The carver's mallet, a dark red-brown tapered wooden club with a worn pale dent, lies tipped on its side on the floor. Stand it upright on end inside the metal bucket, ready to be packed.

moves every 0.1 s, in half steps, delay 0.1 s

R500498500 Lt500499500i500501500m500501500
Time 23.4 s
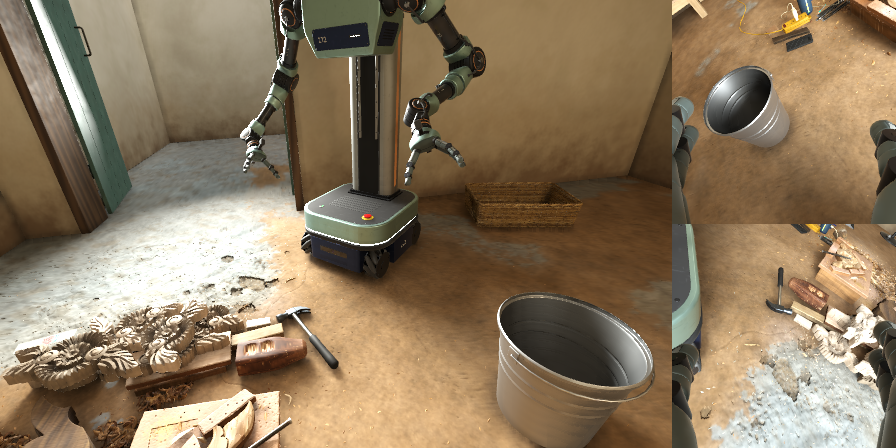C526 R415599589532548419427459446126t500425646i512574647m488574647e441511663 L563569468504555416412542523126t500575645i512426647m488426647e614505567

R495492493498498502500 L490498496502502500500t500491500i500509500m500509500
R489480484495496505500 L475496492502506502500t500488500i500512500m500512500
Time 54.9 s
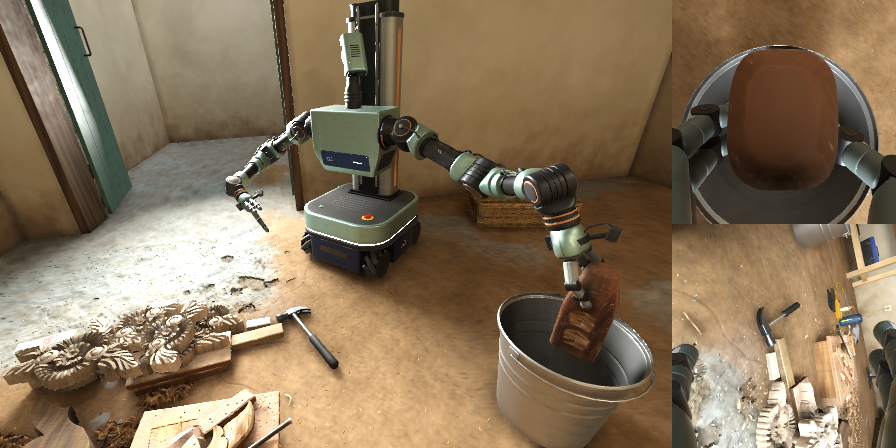C526 R417637550561540432497414448126t500425646i512574647m488574647e411596661 L621611380533586462424501435052t500533645i512465646m488464646e603580480

L504592501
L502590500
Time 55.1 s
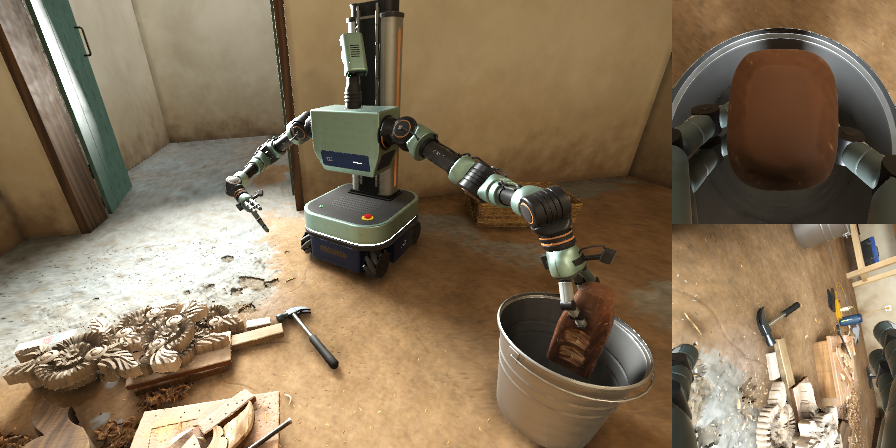C526 R417637550561540432497414448126t500425646i512574647m488574647e411596661 L621623380534586462424502435052t500533645i512465646m488464646e603584481

L500590500
L502586502
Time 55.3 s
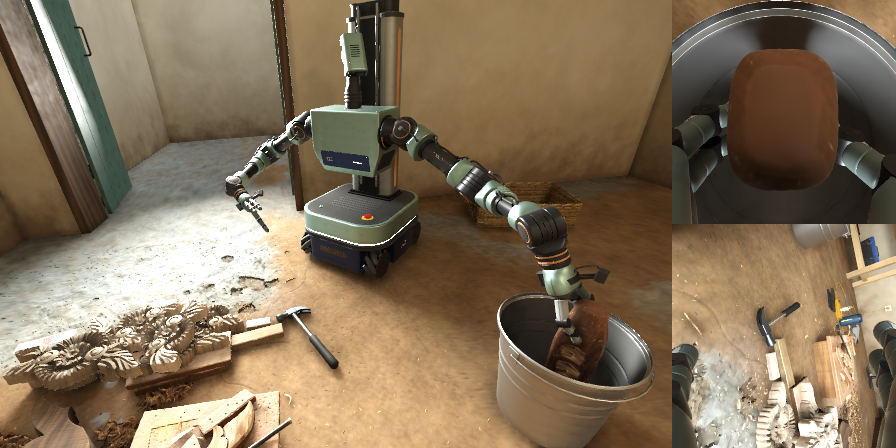C526 R417637550561540432497414448126t500425646i512574647m488574647e411596661 L622634380534586462424501435052t500533645i512465646m488464646e601587482

L500582502
L498576502
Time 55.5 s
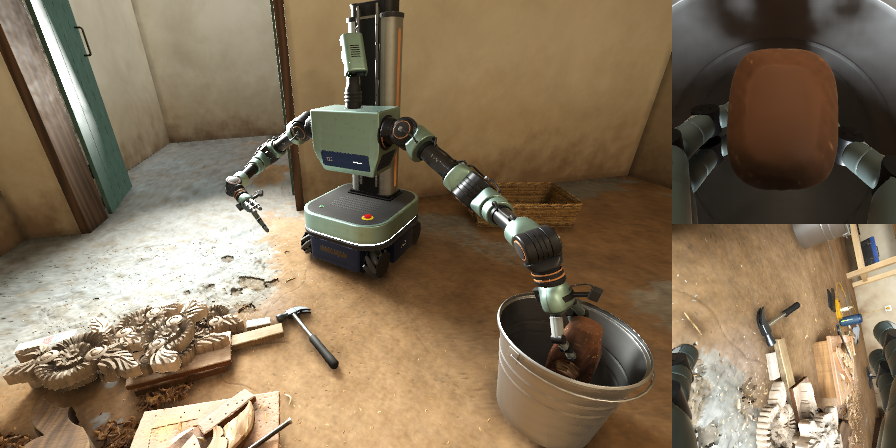C526 R417637550561540432498414448126t500425646i512574647m488574647e411596661 L622645380534586462424501435052t500533645i512465646m488464646e598591482

L498568500
L500550500
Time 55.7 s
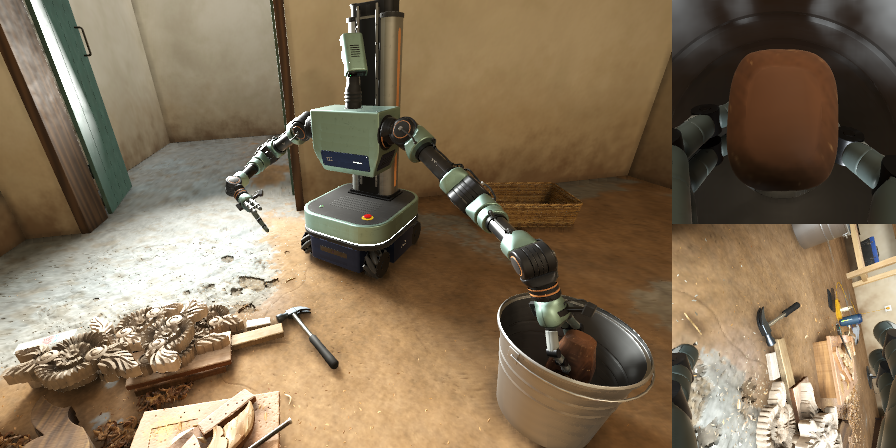C526 R417637550561540432498414448126t500425646i512574647m488574647e411596661 L622655380534586462424501435052t500533645i512465646m488464646e594594481

L500536500
L500526500
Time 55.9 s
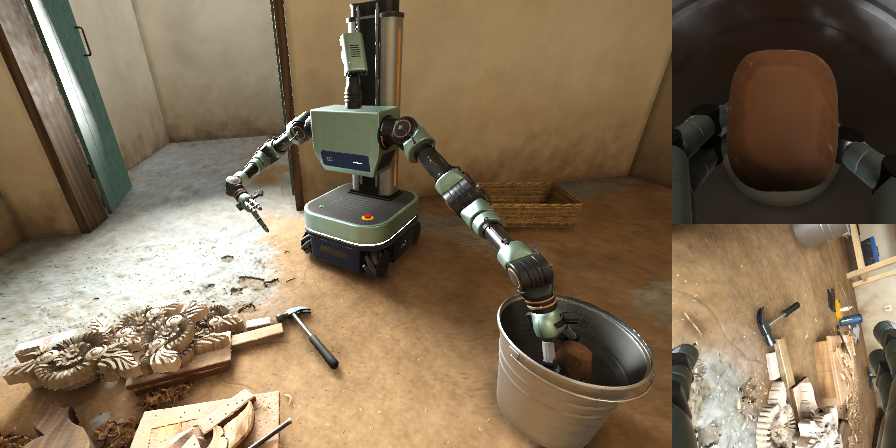C526 R417637550561540432498414448126t500425646i512574647m488574647e411596661 L622661380534586462424501435052t500533645i512465646m488464646e590595479

L500516500
L498504500
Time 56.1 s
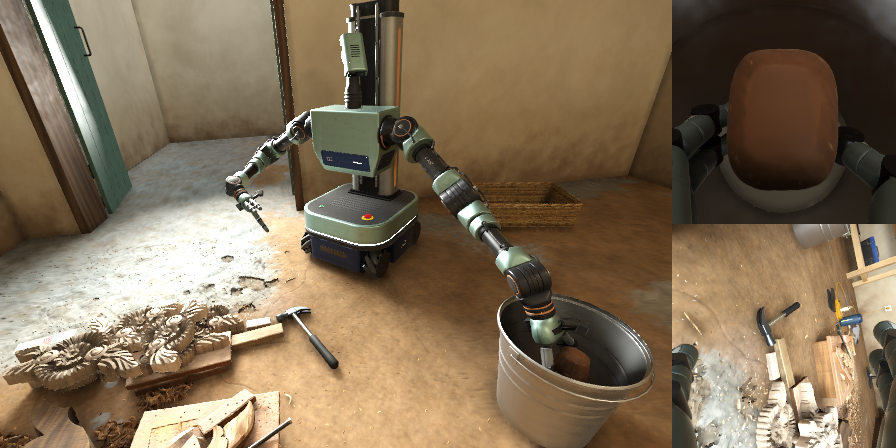C526 R417637550561540432498414448126t500425646i512574647m488574647e411596661 L622666380534586462424501435052t500533645i512465646m488464646e587594478

hold
hold
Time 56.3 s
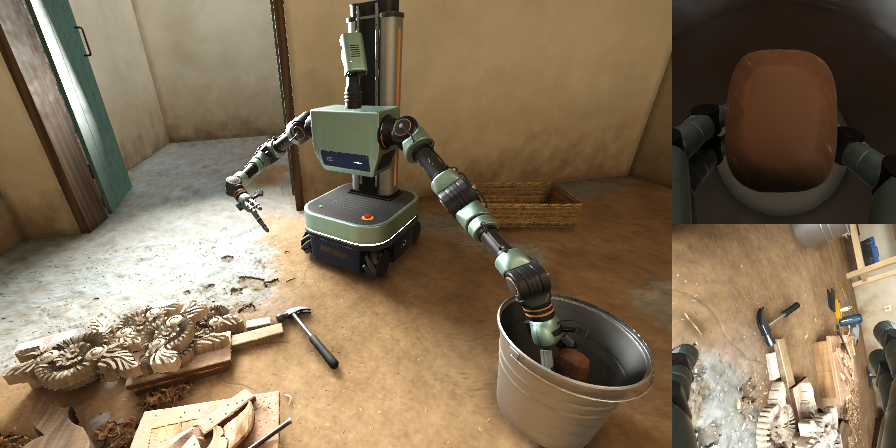C526 R417637550561539432497414448126t500425646i512574647m488574647e411596661 L622666380534586462424501435052t500533645i512465646m488463646e586594477

hold
L500504502t500486497i500512498m500512498
Lt500501500i500501500m500501500
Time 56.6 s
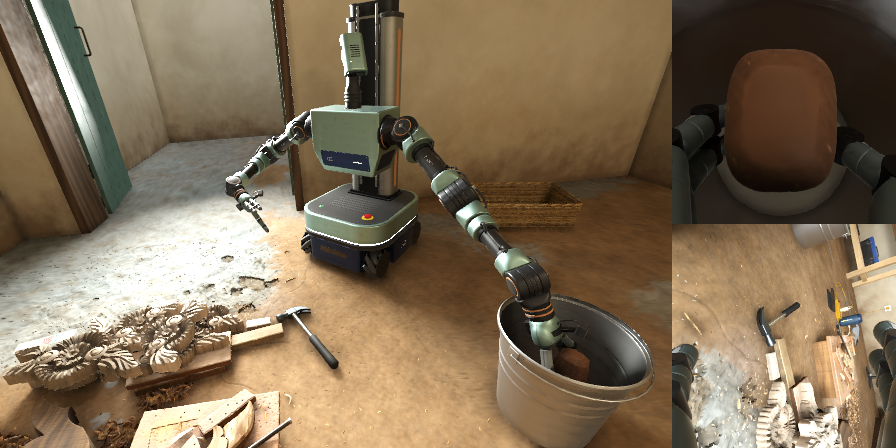C526 R416637550561539432497414448126t500425646i512574647m488574647e411596661 L622666380534586462424501435052t500533645i512465646m488463646e586594477

Lt500502500i500499500m500499500
Lt500503500i500498500m500498500
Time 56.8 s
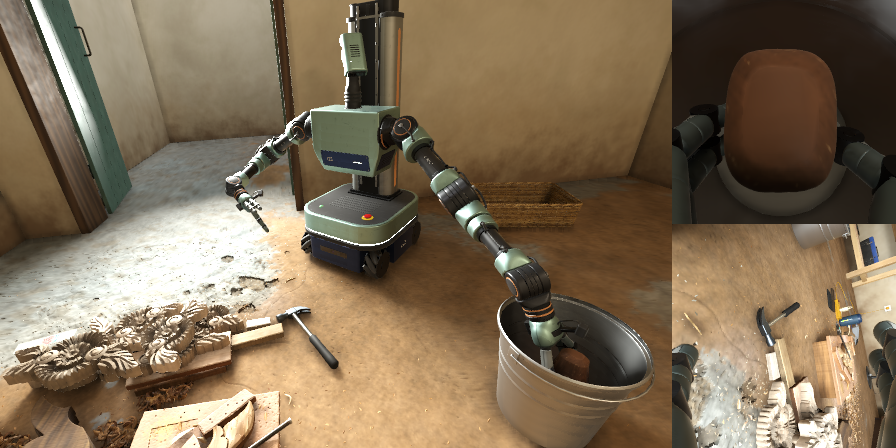C526 R416637550561539431497414448126t500425646i512574647m488574647e411596661 L622666380534586462424501435053t500533645i512464647m488463646e586593477

Lt500503500i500497500m500497500
Lt500509500i500492500m500492500
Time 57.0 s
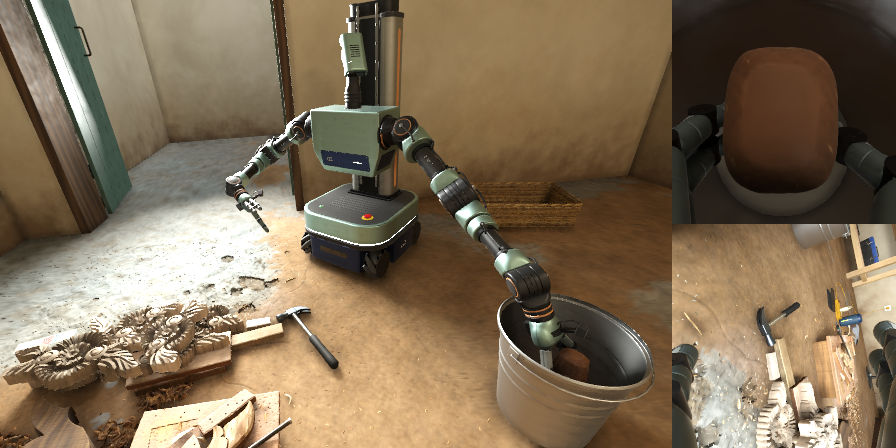C526 R416637550561539431497414448126t500425646i512574647m488574647e411596661 L622667380534586462424501435057t500536645i512462647m488461646e586593477

Lt500511500i500491500m500491500
Lt500508500i500495500m500495500
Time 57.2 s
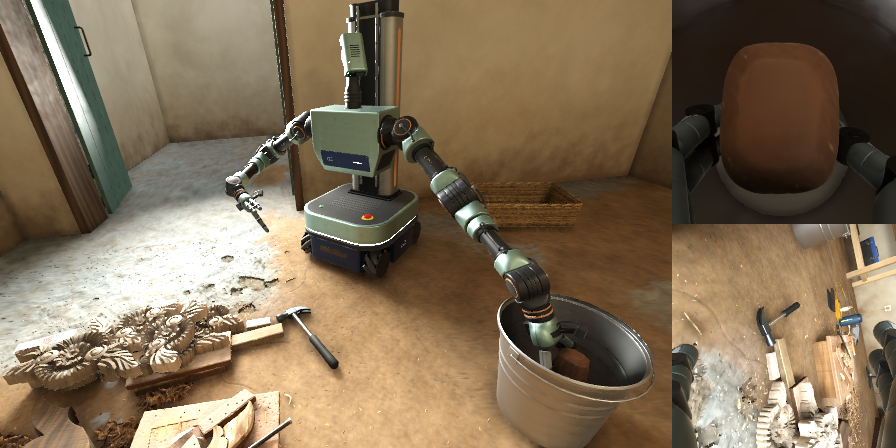C526 R416637550561539431497414448126t500425646i512574647m488574647e411596661 L622667380534586462424501435062t500538645i512460647m488459646e586593477

Lm500499500
hold
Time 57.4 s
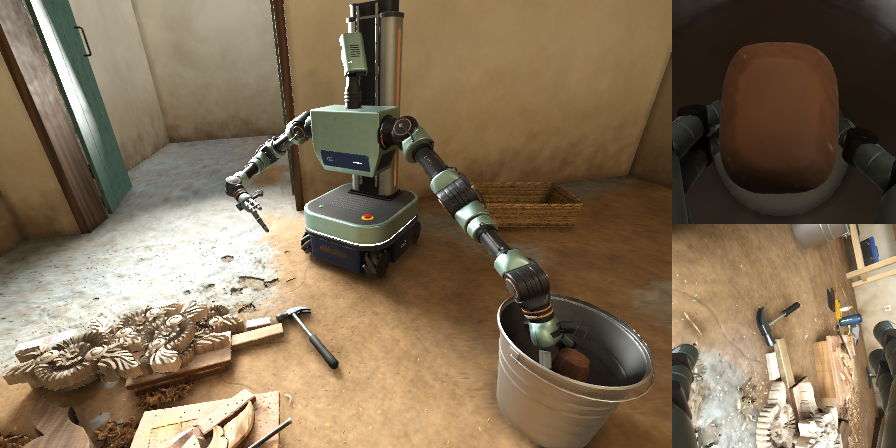C526 R416637550561539431497414448126t500425646i512574647m488574647e411596661 L622667380534586462424501435074t500545645i512455647m488453646e586593477

L500488502
L500474502m500501500
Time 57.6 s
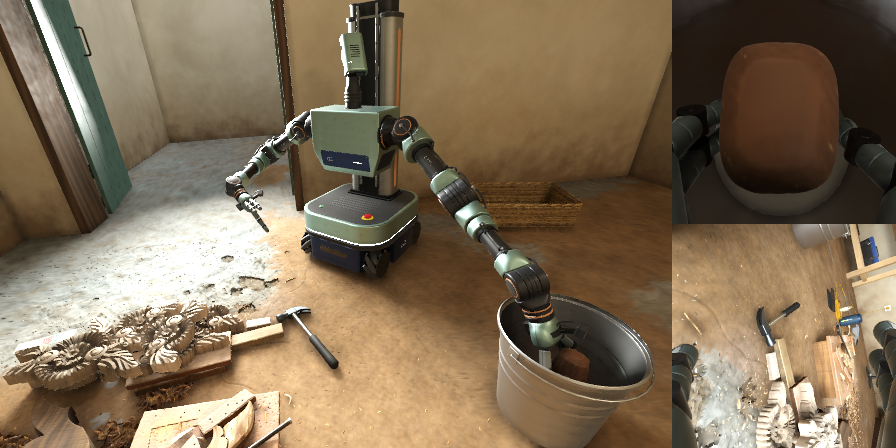C526 R416637550561539432497414448126t500425646i512574647m488574647e411596661 L622667380534586462424501435074t500546645i512455647m488454646e586593477

L500452502
L497430504
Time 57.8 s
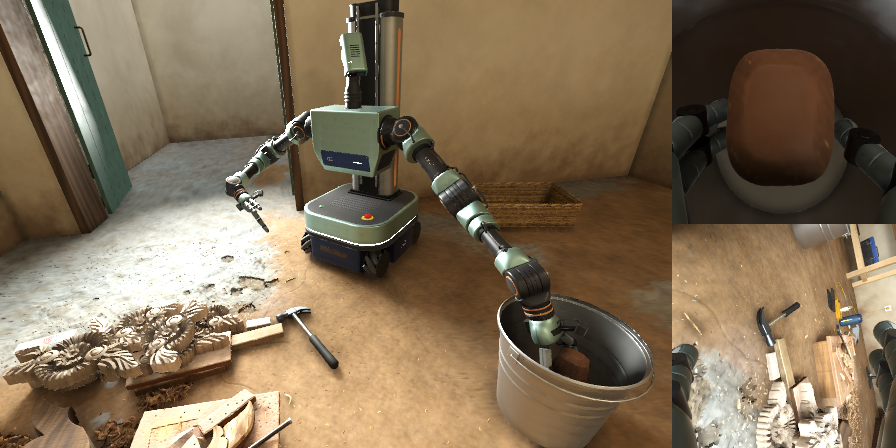C526 R417637550561539432497414448126t500425646i512574647m488574647e411596661 L622665380534586462424502435074t500546645i512455647m488454646e588595478

L495414505
L493408507500500500500
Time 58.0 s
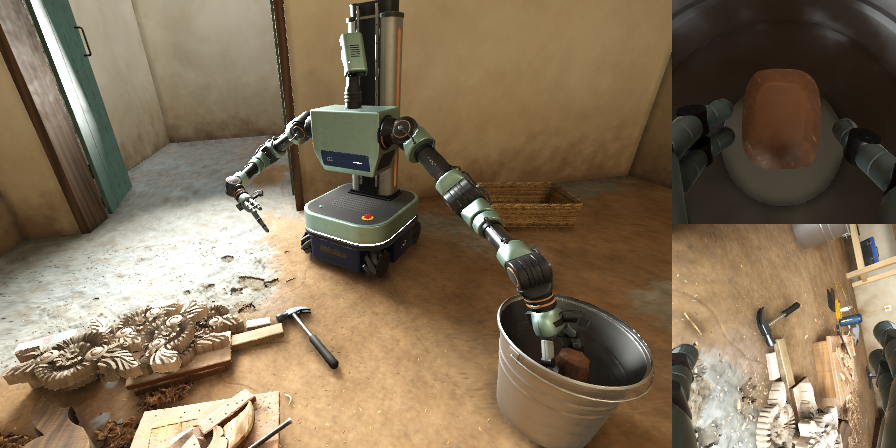C526 R417637550561539432497414448126t500425646i512574647m488574647e411596661 L622657381534586462424501435074t500546645i512455647m488454646e593595481

L491404507498500498500
L489404504496500497500
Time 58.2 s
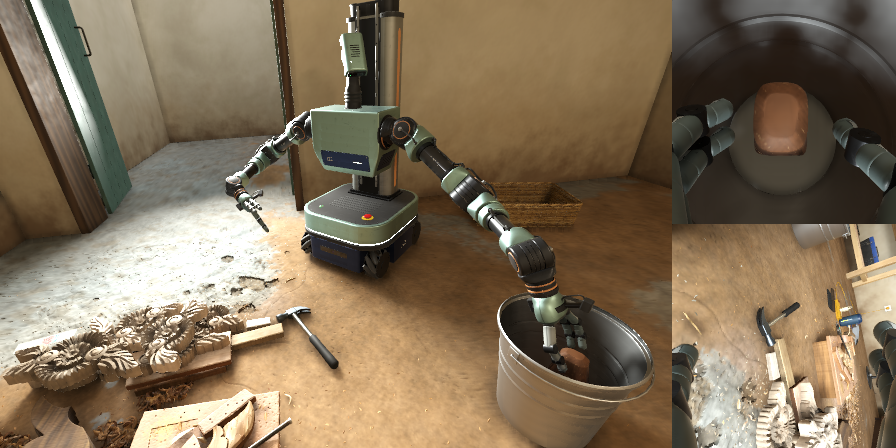C526 R417637550561539432497414448126t500425646i512574647m488574647e411596661 L621647381534586462424502435074t500546645i512455647m488454646e599593483

L483404505493500495500
L474406508489500492500
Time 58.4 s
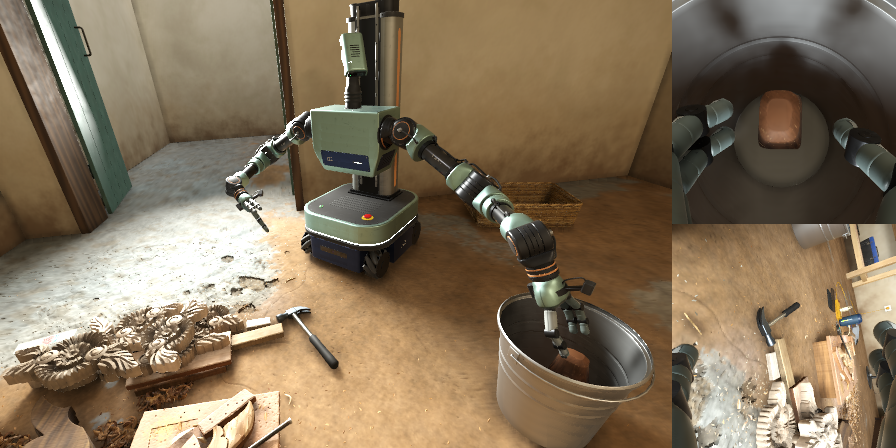C526 R416637550561539432497414448126t500425646i512574647m488574647e411596661 L619637382535585460424502435074t500546645i512455647m488454646e603589484

L461414512486500487500
L447426515481500483500
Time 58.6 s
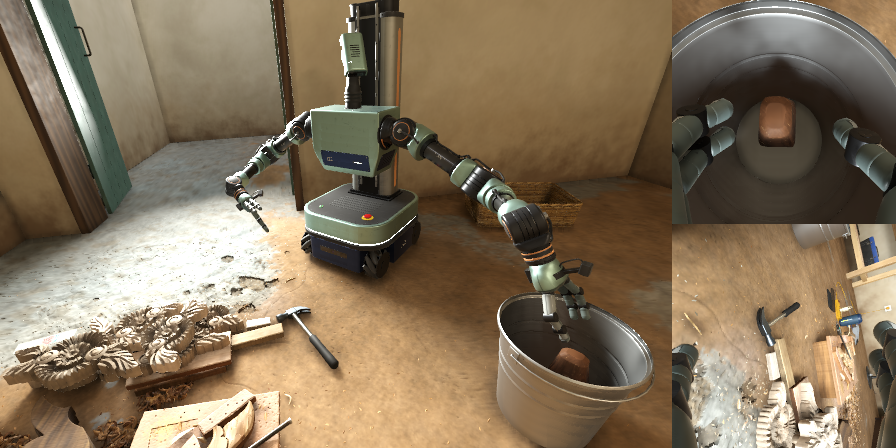C526 R416637550561539432497414448126t500425646i512574647m488574647e411596661 L617627382538582457424501435074t500546645i512455647m488454646e607586486

L440442516479502482500
L438452516479502482500
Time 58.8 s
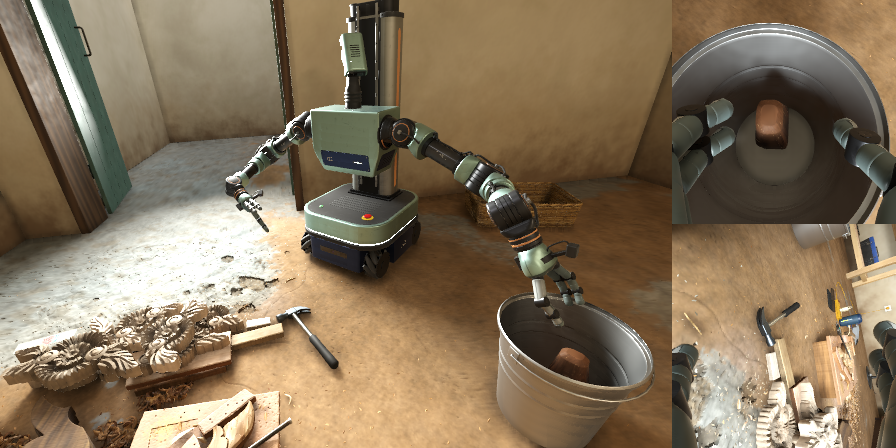C526 R416637550561539432497414448126t500425646i512574647m488574647e411596661 L611619384543576451424502435074t500546645i512455647m488454646e610584487

L449464514482500487500
L464476510488500490500
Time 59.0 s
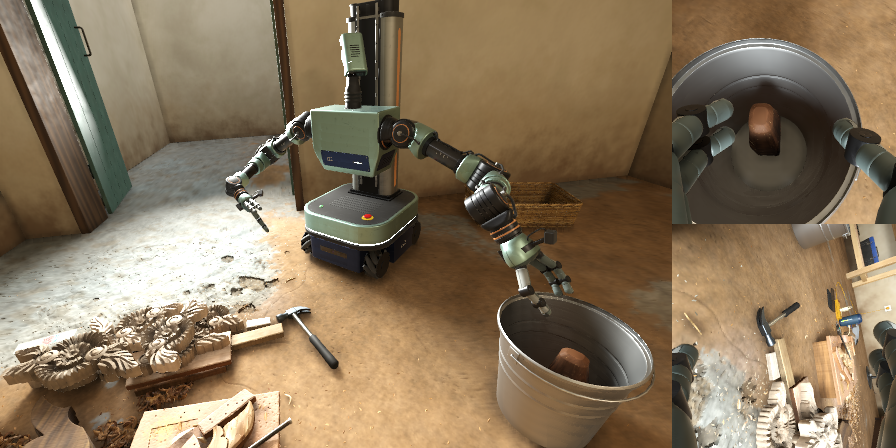C526 R416637550561539432497414448126t500425646i512574647m488574647e411596661 L606614385547570446423502436074t500546645i512455647m488454646e611584488

L481484505491500492500
L491494503
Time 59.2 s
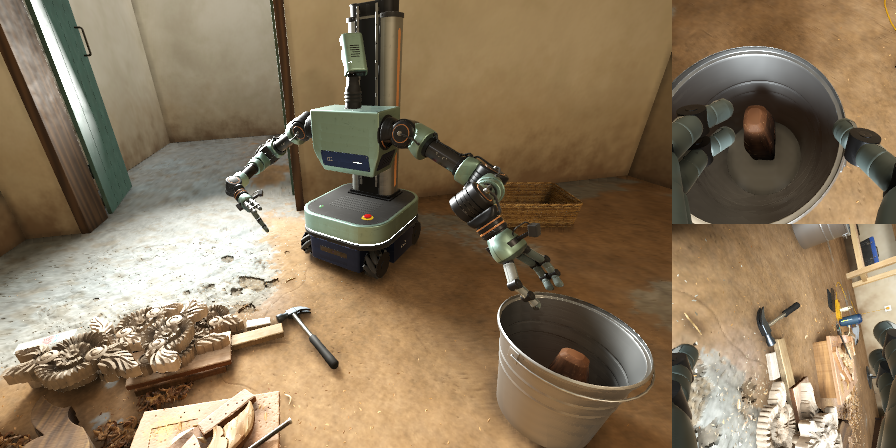C526 R416637550561539432497414448126t500425646i512574647m488574647e411596661 L600610386551563442424502436074t500546645i512455647m488455646e610587488

hold
hold
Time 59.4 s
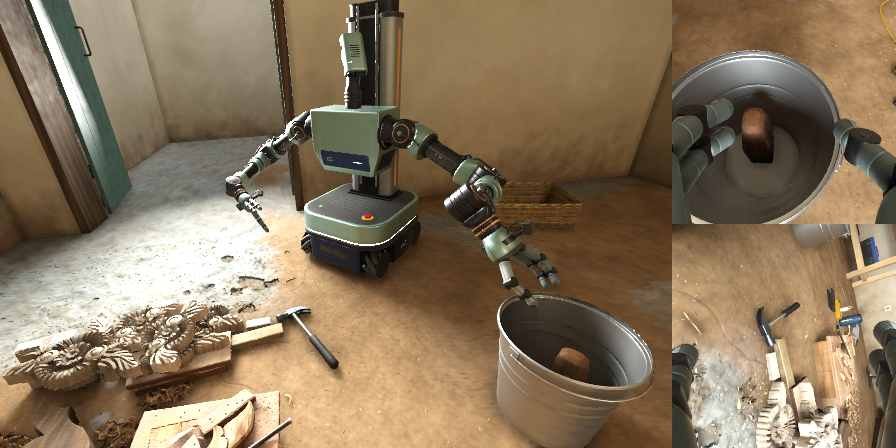C526 R416637550561539432497414448126t500425646i512574647m488574647e411596661 L599609387552562440424502435074t500546645i512455647m488455646e609588488

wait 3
L502500498
hold
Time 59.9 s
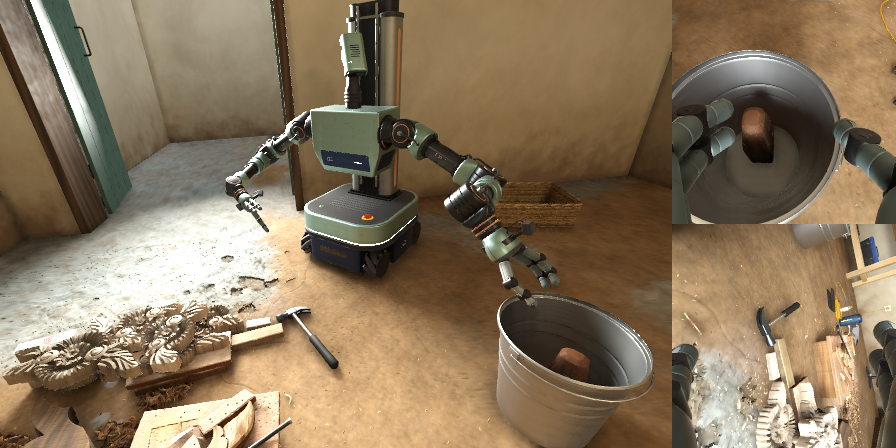C526 R416637550561539432497414448126t500425646i512574647m488574647e411596661 L599610387552562441424502435074t500546645i512455647m488455646e609588488

hold
hold
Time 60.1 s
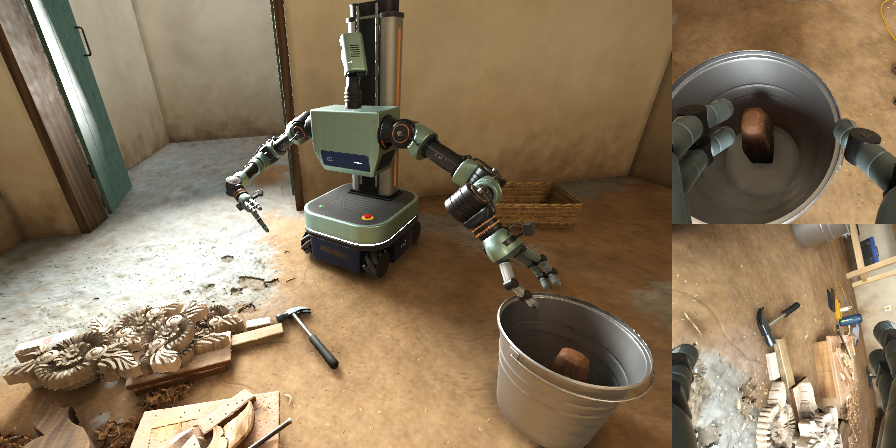C526 R416637550561539432497414448126t500425646i512574647m488574647e411596661 L599610386552562441424502435074t500546645i512455647m488455646e609588488

L500498502
hold
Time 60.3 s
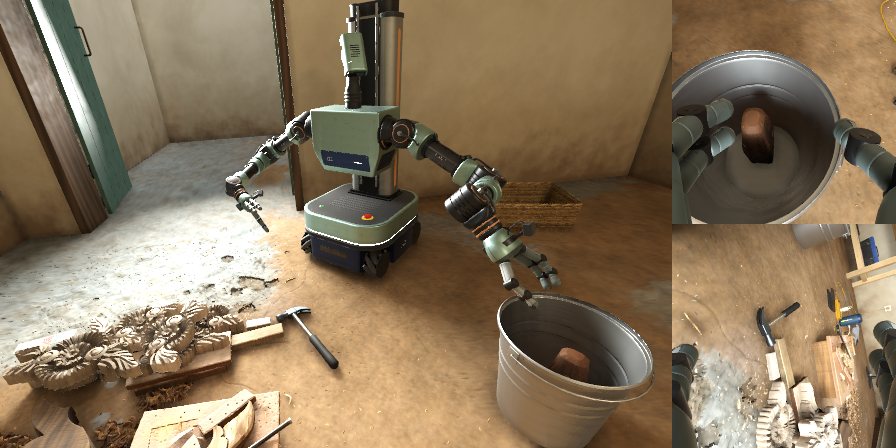C526 R416637550561539432497414448126t500425646i512574647m488574647e411596661 L599610386552562441424502435074t500546645i512455647m488455646e609588488

hold
hold
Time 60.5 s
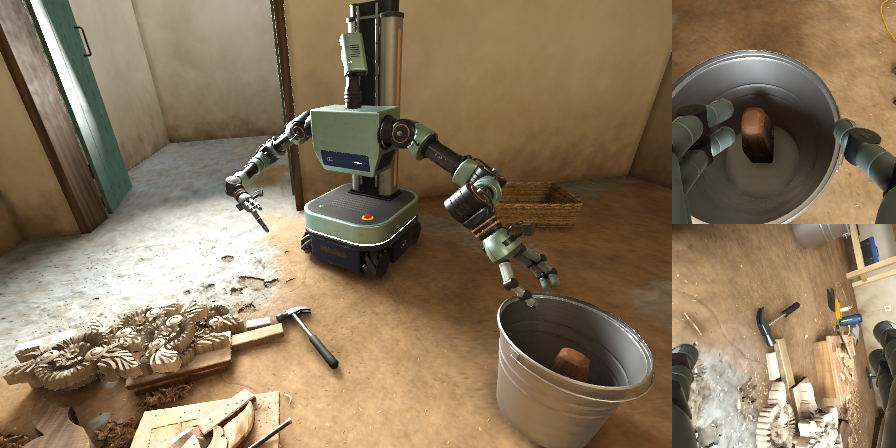C526 R416637550561539432497414448126t500425646i512574647m488574647e411596661 L599610386552562441424502435074t500546645i512455647m488455646e609588488

hold
hold
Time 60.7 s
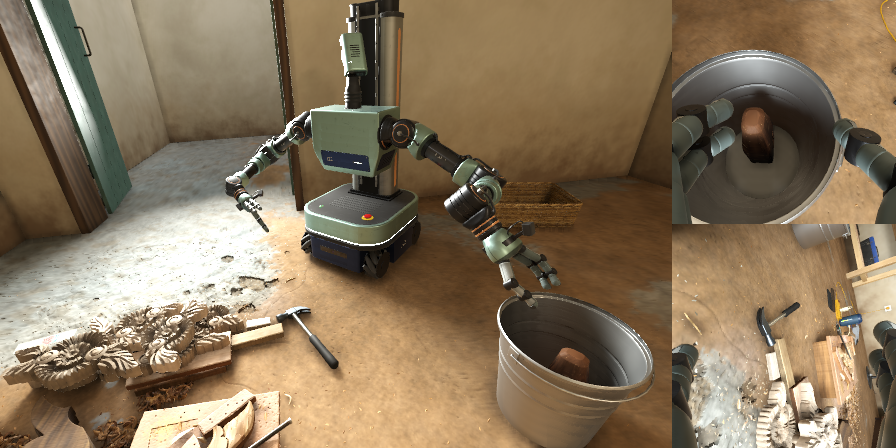C526 R416637550561539432497414448126t500425646i512574647m488574647e411596661 L599610386552562441424502435074t500546645i512455647m488455646e609588488

done
